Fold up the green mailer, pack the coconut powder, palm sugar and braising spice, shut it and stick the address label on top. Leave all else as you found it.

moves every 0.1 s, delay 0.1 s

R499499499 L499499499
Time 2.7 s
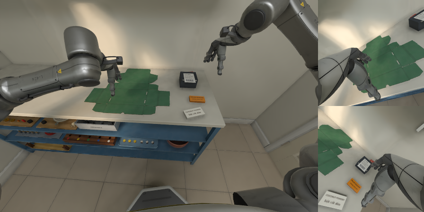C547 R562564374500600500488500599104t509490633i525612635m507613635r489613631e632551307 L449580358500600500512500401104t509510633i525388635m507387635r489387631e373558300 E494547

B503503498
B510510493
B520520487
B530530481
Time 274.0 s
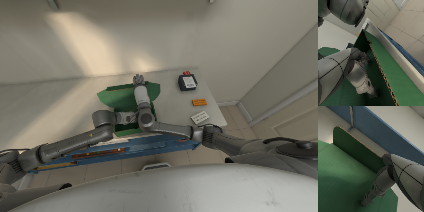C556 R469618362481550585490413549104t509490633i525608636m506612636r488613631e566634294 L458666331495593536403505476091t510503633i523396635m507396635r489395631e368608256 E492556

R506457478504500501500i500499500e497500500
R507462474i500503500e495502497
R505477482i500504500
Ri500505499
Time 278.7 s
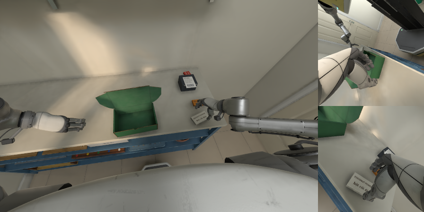C556 R568651338500600500454500589079t511504634i524598635m506598635r489599631e650568273 L400626306511587549402500522035t514475634i525424635m506423635r489423632e348525228 E492556

R502531496
R501525497
R500520499
R500518499 L500500499
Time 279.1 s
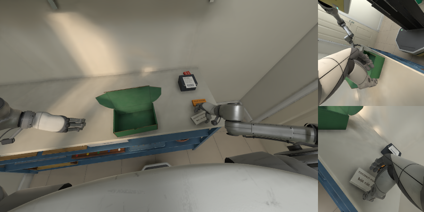C556 R568662337500600500454500589079t511504634i524598635m506598635r489599631e648577270 L400626306511587549402500522035t514475634i525424635m506423635r489423632e348525228 E492556

R500511499
hold
hold
R501499499t500502500i500498500m500498500r500498500
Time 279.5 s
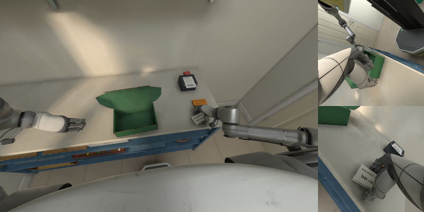C556 R568667337500600500454500589079t511504634i524598635m506598635r489599631e647581270 L400626306511587549402500522035t514475634i525424635m506423635r489423632e348525229 E492556

Rt501505500i500495500m500495500r500495500
Rt501505500i500495500m500495500r500495500
Rt501505500i500495500m500495500r500495500
Rt501505500i500495500m500495500r500495500
Rt501505500i500495500m500495500r500495500
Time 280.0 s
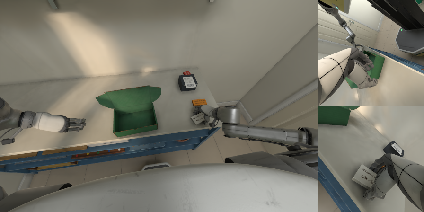C556 R568667337500600500454500589068t512509634i524593635m506593635r489594631e647581269 L400627306511587549402500522035t514475634i525424635m506423635r489423632e348525229 E492556

Rt501505500i500495500m500495500r500495500
Rt501504500i500495500m500495500r500495500
Rt501504500i500495500m500495500r500495500
Rt500500501i501500500m501500500r500495500
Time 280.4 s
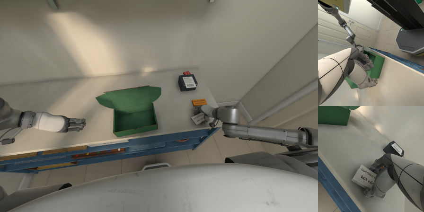C556 R568667337500600500454500589056t513514634i524587635m506587635r489587631e647581270 L400627306511587549402500522035t514475634i525424635m506423635r489423632e348525228 E492556

Rt500506500i500498500m500500499
Rt501512499i500496500m500499500r500499500
Rt501514498i499494499m500497499r500498500
Rt501512498i500494499
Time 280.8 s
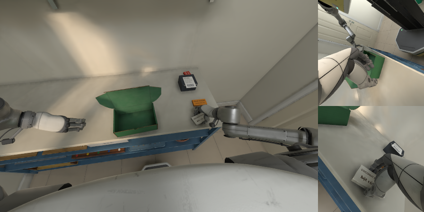C556 R568667337500600500454500589055t513515634i525585635m506586635r489585632e647581270 L400626306511587549402500522035t514475634i525424635m506423635r489423632e348525229 E492556

Rt501513498i500491499m500495499r500497499
Rt500513499
Rt500513499
R500497499t500514499
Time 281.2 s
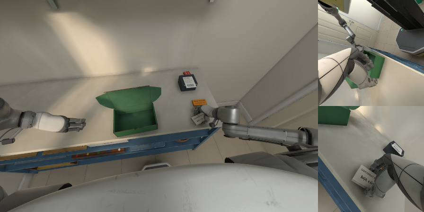C556 R568667337500600500454500589053t513515634i525584635m507585635r489585631e647581269 L400626306511587549402500522035t514475634i525424635m506423635r489423632e348525228 E492556

R500485499t501514498i499493499
R497472500t501514498
R480471502500502500500t501514498e497495516
R461477504499504500500t500514499e487516526
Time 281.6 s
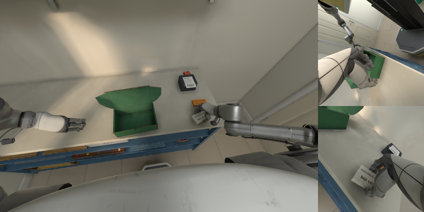C556 R567660338500600500454500589053t513515634i525584635m507585635r489584631e648577270 L400626306511587549402500522035t514475634i525424635m506423635r489423632e348525229 E492556

R451482504499505500500t500514499e478531532
R449482505499505499500t500514499
R449482503499504500500t500514498
R449482502499504500500t500514498
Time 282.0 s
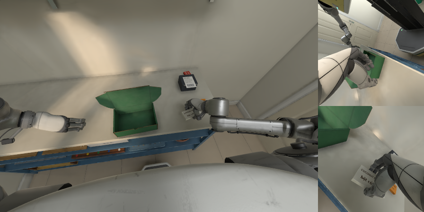C556 R547652339500600498461502592053t513515634i525584635m507585635r489584631e641587282 L400626306511587549402500522035t514475634i525424635m506423635r489423632e348524228 E492556

R450483500500504500500t500514498
R450483500500504500500t500514498e455529537
R450483497500504500500t500514498e451526536
R449484495500504500500t500514498e447525534
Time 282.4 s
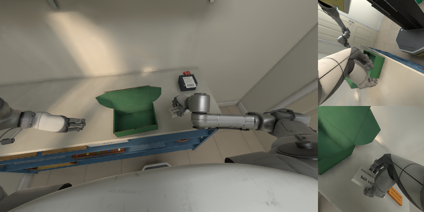C556 R526645340500600498466502594053t513515634i525584635m507585635r489584631e624601296 L400626306511587549402500522035t514475634i525424635m506423635r489423632e348525228 E492556

R449486491500504500500t500514498e444525530
R450488489501504500500t500514498e441522526
R450491488501503500500t500514498e440520521
R450494488501503500500t500514498e440517517
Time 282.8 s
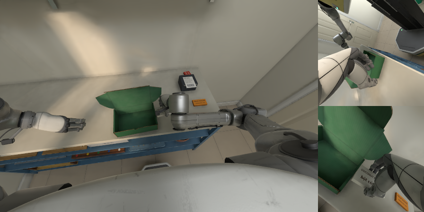C556 R505640336500600498472502596053t513515634i525584635m507585635r489584631e601611308 L400627306511587549402500522035t514475634i525424635m506423635r489423632e348524228 E492556

R449498488501503500500t500514498e440515513
R449501488501503500500t500514498e441512509
R449503490501502501500t500514499e443509506
R449506491501502501500t500514499e445507503
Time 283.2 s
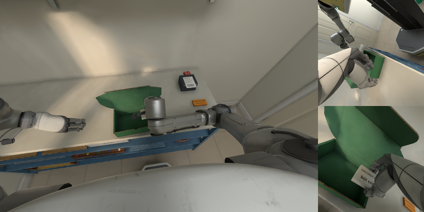C556 R484640331501600499476501597053t513515634i525584635m507585635r489584631e576618314 L400627306511587549402500522035t514475634i525424635m506423635r489423632e349524228 E492556

R450508493t500514498e448504500
R453508495500502501500t500514498e453501498
R470505498500501501500t500514498
R490502499t500514498
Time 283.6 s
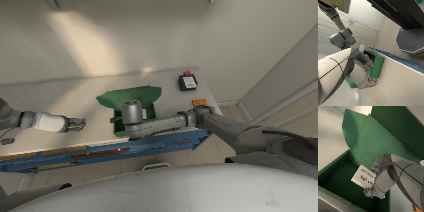C556 R464644329500600500479501598053t513515634i525584635m507585635r489584631e555620314 L400627306511587549402500522035t514475634i525424635m506423635r489423632e349524228 E492556

Rt499514498
Rt499514498
Rt499514498
Rt499514498
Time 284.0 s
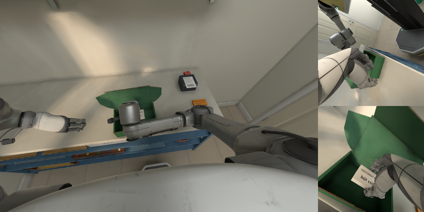C556 R462644329500600500479500598053t513515634i525584635m507585635r489584631e552620313 L400626306511587549402500522035t514475634i525424635m506423635r489423632e348524228 E492556

Rt499514498
Rt499514498
R502499500t499514498
Rt499514498
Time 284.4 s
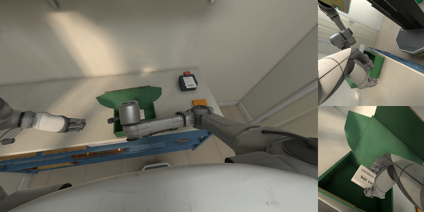C556 R463644329500600500479500598053t513515634i525584635m507585635r489584631e553620314 L400627306511587549402500522035t514475634i525424635m506423635r489423632e349524228 E492556

Rt499514498
Rt499514498
R501510499t499514498
R501530500t499514498
R502543501t499514498e509509490
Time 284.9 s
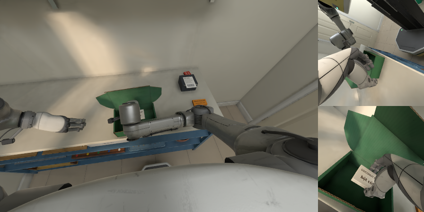C556 R463645329500600500479500598053t513515634i525584635m507585635r489584631e553620313 L400627306511587549402500522035t514475634i525424635m506423635r489423632e349524228 E492556

R502541501t499514498e508508492
R502532500t499514498e505506493
R501525499t499514498e503506494
R501516499t499507500i500497500m500498500r500499500e501503496
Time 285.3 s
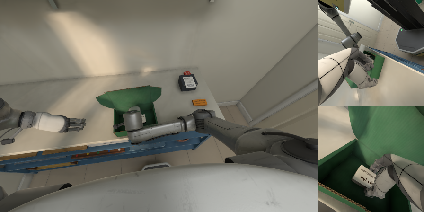C556 R463662330500600500479500598053t513515634i525584635m507585635r489584631e556623309 L400626306511587549402500522035t514475634i525424635m506423635r489423632e349524228 E492556

Rt500500501i500499500m500499500r500499500
R501500499t500499500i500501500m500501500r500501500
hold
Rt500500499i500501500m500502500r500502500
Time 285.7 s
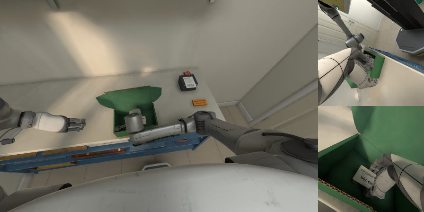C556 R463666330500600500479500598056t512513634i525585635m507585635r489585631e557624308 L400626306511587549402500522035t514475634i525424635m506423635r489423632e349524228 E492556

Ri500501500r500502500
Rt499496500i500505500m500505500r500505500
Rt499494500i500507500m500507500r500507500
Rt499496500i500506500r500506500
hold
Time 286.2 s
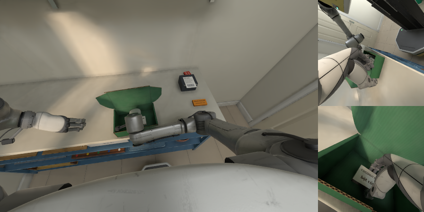C556 R463666330500600500479500598065t512509634i525590635m507591635r488591631e557624308 L400626306511587549402500522035t514475634i525424635m506423635r489423632e349524228 E492556

hold
hold
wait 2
R501479499
R501459498
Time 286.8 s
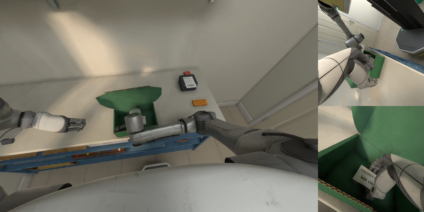C556 R463666330500600500479500598069t512508634i525593635m507594635r488594631e557624308 L400626306511587549402500522035t514475634i525424635m506423635r489423632e349524228 E492556

R501449498e489488514
R505452498t500499500i500501500m500501500r500501500e491487514
R523465500e511492509
R542480502501501500500i500501500r500501500e534497503
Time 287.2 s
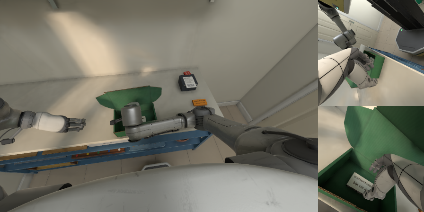C556 R464646329499600500478500598070t512507634i525594635m507594635r488594631e555621313 L400626306511587549402500522035t514475634i525424635m506423635r489423632e349524228 E492556

R554491503e548498499
R556493504501501500500e551496497
R555494506e553494494
R553495508500501500500e553491493
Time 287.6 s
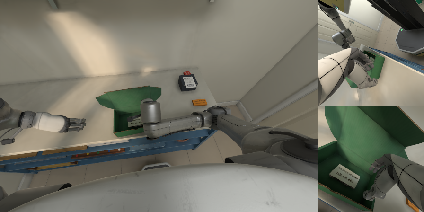C556 R485642331499600501480498598071t511507634i525594635m507594635r488595631e572620313 L400626306511587549402500522035t514475634i525424635m506423635r489423632e348524228 E492556

R553497511500501500500e555487491
R553498514500502500500e555484489
R553499516e554481487
R552501518500501499500e551478486
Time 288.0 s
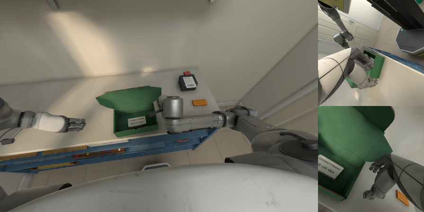C556 R506641337498600501481498598071t511507634i525594635m507594635r488595631e595615309 L400626306511587549402500522035t514475634i525424635m506423635r489423632e348524228 E492556

R550502520500501499500e549475485
R550502521500502500500e546473482
R549502522500502500500e543472482
R549503522e539470482
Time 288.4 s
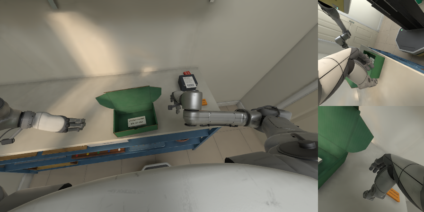C556 R527642345499600501483499599071t511507634i525594635m507594635r488595631e616605302 L400626306511587549402500522035t514475634i525424635m506423635r489423632e348524228 E492556

R549504523500501499500
R549504524
R548504524500502500500
R547504525
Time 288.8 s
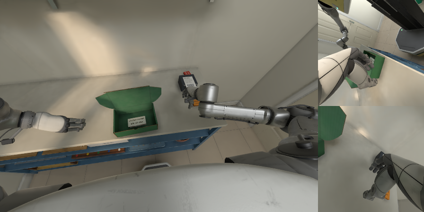C556 R546644356500600500484500599071t511507634i525594635m507594635r488595631e631593295 L400626306511587549402500522035t514475634i525424635m506423635r489423632e348524228 E492556

R547505525500502500500e519474488
R546506525e515476491
R543511523e510484492
R536516519500501499500e505494494
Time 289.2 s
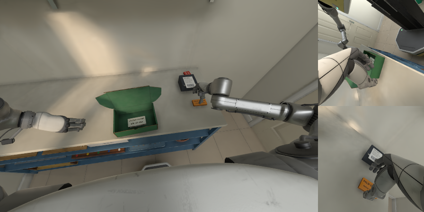C556 R565646366500600500486500599071t511507634i525594635m507594635r488595631e639582289 L400626306511587549402500522035t514475634i525424635m506423635r489423632e348524228 E492556

R521512511e502500497
R508505503501501500500e500502499
hold
hold
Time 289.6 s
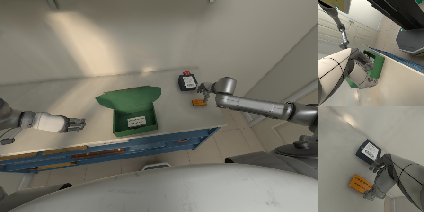C556 R573651370500600500487500599071t511507634i525594635m507594635r488595631e641580287 L400626306511587549402500522035t514475634i525424635m506423635r489423632e348524228 E492556

R499499499
hold
hold
R499499499
hold
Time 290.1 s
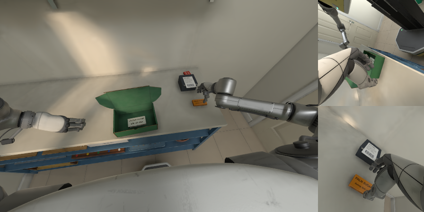C556 R573650371500600500488500599071t511507634i525594635m507594635r488595631e641580287 L400626306511587549402500522035t514475634i525424635m506423635r489423632e348524228 E492556

hold
hold
R501515498
R501529497500501500500
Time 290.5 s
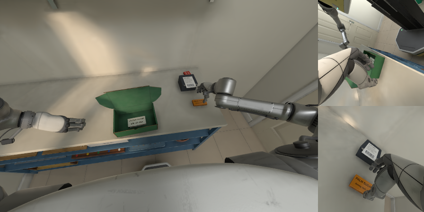C556 R572651371500600500487500599071t511507634i525594635m507594635r488595631e641580287 L400626306511587549402500522035t514475634i525424635m506423635r489423632e348524228 E492556

R501532496
R500524497
R500520498
R500517499
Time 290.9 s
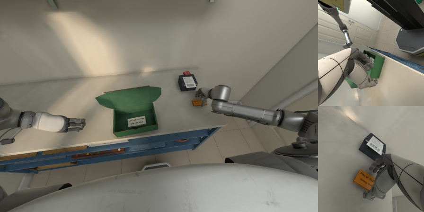C556 R572663370500600500488500599071t511507634i525594635m507594635r488595631e638588285 L400626306511587549402500522035t514475634i525424635m506423635r489423632e348524228 E492556

R501511499
hold
hold
Rt500503500i500498500m500498500r500498500
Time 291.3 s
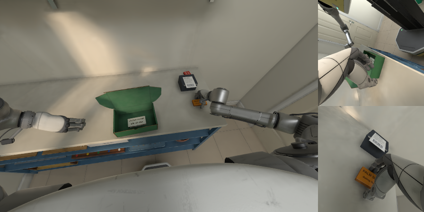C556 R573667370500600500488500599071t511507634i525594635m507594635r488595631e637591285 L400626306511587549402500522035t514475634i525424635m506423635r489423632e348524228 E492556

Rt501506500i500495500m500495500r500495500
Ri500495500r500495500
Rt501505500i500495500m500495500r500495500
Rt501504500i500495500m500495500r500495500
Rt501504500i500495500m500495500r500495500
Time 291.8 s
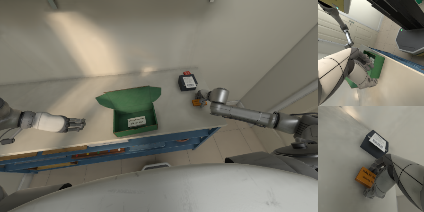C556 R573667370500600500488500599060t512513634i525589635m507589635r488589631e637591285 L400626306511587549402500522035t514475634i525424635m506423635r489423632e348524228 E492556

Rt501504500i500495500m500495500r500495500
Rt501504500i500495500m500495500r500495500
Ri500495500m500495500r500495500
Rt500499500i500495500m500495500r500495500
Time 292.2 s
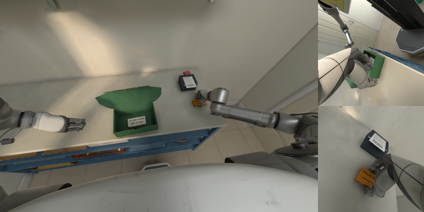C556 R573667370500600500488500599049t513518634i525583635m507583635r489583631e637591285 L400626306511587549402500522035t514475634i525424635m506423635r489423632e348524228 E492556

Rt500504500i500499500m500501500r500496500
Rt501511499i499498499m500501499r500499500
Rt501516498i499496499m500499499
Rt501514498i500494499r500499500
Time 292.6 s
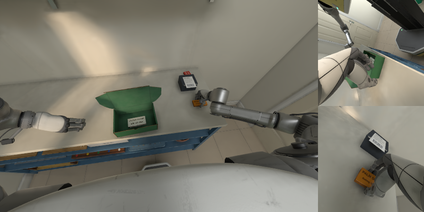C556 R573667370500600500488500599047t513518634i525581635m507582635r488580631e637591285 L400626306511587549402500522035t514475634i525424635m506423635r489423632e348524228 E492556

Rt501513498i500492499m500495500
Rt501512498
Rt500512498r500497499
Rt500513498
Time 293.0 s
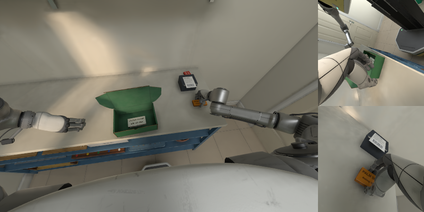C556 R573667370500600500488500599045t513519634i525580635m507581635r488581631e637591285 L400626306511587549402500522035t514475634i525424635m506423635r489423632e348524228 E492556

Rt501513498m500497499
Rt501513498r500498500
Rt501513498
R501499499t500513498
Rt500513498
Rt500513498
Rt500513498
R500491499t500513498
R500477499t500513498
R490470494t500513498e505484506
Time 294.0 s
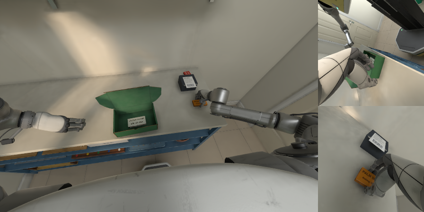C556 R573666369500600500488500599045t513519634i525580635m507581635r488581631e637591284 L400626306511587549402500522035t514475634i525424635m506423635r489423632e348524228 E492556

R471473483500499500500t500513498e498495508
R456479475500498500500t500513498e491509509
R450482471500498500500t500513498e486517511
R450482472501498500500t500513498e483520513
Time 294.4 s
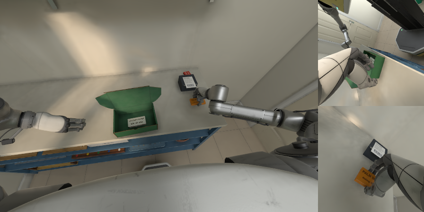C556 R563656364500600500487500599045t513519634i525580635m507581635r488581631e637589287 L400627306511587549402500522035t514475634i525424635m506423635r489423632e348525228 E492556

R450482473t500513498e478523516
R450483473500498500500t500513498e473524519
R449483474t500513498e468526522
R449484475500498501500t500513498e463526523
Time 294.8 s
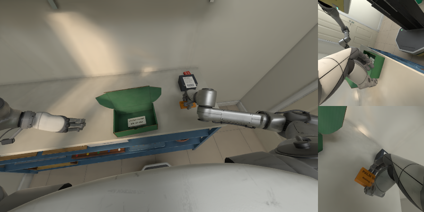C556 R542649353500600502485498599045t513519634i525580635m507581635r488581631e629598293 L400626306511587549402500522035t514475634i525424635m506423635r489423632e348524228 E492556

R448486476t500513498e458527524
R447487476500498500500t500513498e451526525
R446488478t500513498e446524525
R446490480499498500500t500513498e442521523
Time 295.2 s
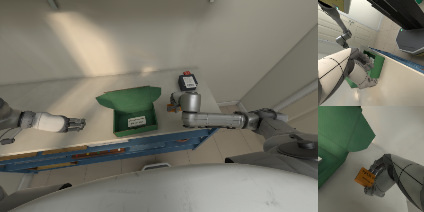C556 R521643343500600502483498599045t513519634i525580635m507581635r488581631e612609302 L400626306511587549402500522035t514475634i525424635m506423635r489423632e348524228 E492556

R445493481t500513498e440519521
R444496483499498500500t500513498e438516518
R444498485t500513498e438512514
R444500486t500513498e440509510
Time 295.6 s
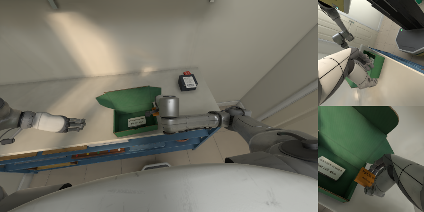C556 R498640335500600501481499598045t513519634i525580635m507581635r488581631e587617310 L400626306511587549402500522035t514475634i525424635m506423635r489423632e348524228 E492556

R445503488500499500500t500513498e442507506
R444506490499499500500t500513498e444504503
R444509493499499501500t500513498e446501501
R456508495t500513498e460500500
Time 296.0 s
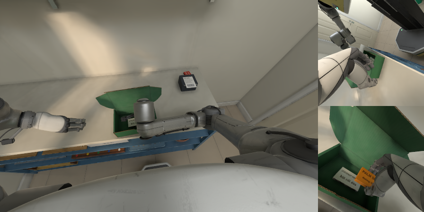C556 R474642330501600500480500598045t513519634i525580635m507581635r488581631e562620313 L400627306511587549402500522035t514475634i525424635m506423635r489423632e349524228 E492556

R479504497500499501500t500513498
R496500499t500513498
Rt500513498
Rt500513498
